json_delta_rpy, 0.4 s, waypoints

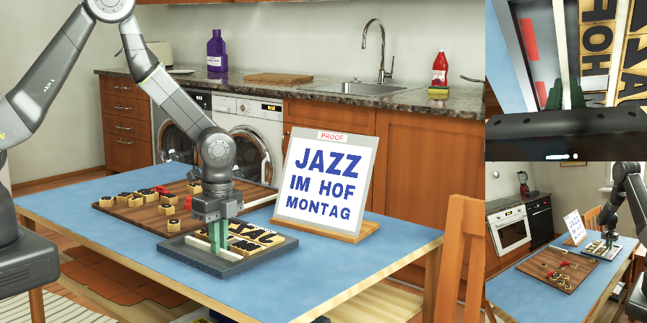R 437 -330 28, 0 0 -100, 100 0 0, 11. Base. Camera -381 -1232 530, 68 69 -25, 71 -71 -1

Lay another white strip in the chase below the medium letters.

{"arm": {"position": {"x": 0.0, "y": -0.4, "z": 0.1}, "grip": 0.24}, "base": {"forward": -0.2, "left": -0.2, "turn_left": 0.0}}
